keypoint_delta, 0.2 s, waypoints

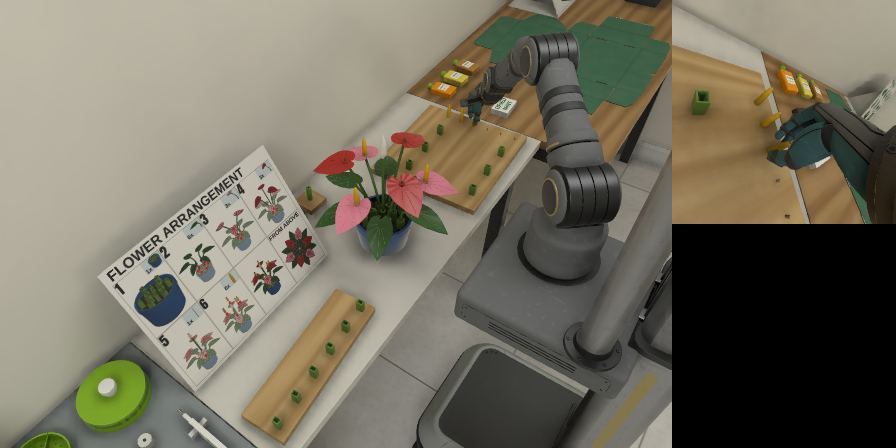R 322 935 1230, 0 100 0, -6 0 100, 17, tips 13 25 105, 18 55 105, 4 55 105. Base. Camera 980, -5 74 67, 100 7 0

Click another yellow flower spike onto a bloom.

R500500500499500509500500491t500506500i500495500m500495500
